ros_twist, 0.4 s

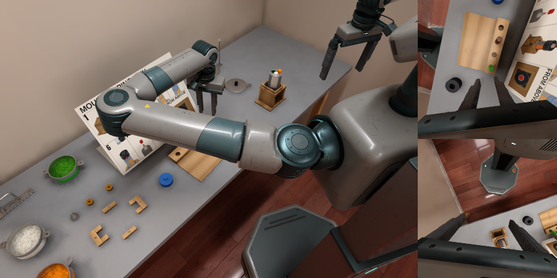R 361 -109 298, 0 0 -100, 0 100 0, 128. L 486 335 126, 0 -1 -100, 56 83 -1, 40. Base. Camera -221 516 888, 59 -15 -79, -29 -96 -3

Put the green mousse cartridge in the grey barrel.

right_twist: {linear: {x: 0.000, y: 0.001, z: 0.000}, angular: {x: 0.00, y: 0.00, z: 0.00}}
right_gripper: {position: 0.128}
left_twist: {linear: {x: -0.007, y: 0.023, z: -0.043}, angular: {x: 0.00, y: 0.00, z: 0.00}}
left_gripper: {position: 0.040}
cmd_vel: {linear: {x: 0.000, y: 0.000}, angular: {z: 0.000}}
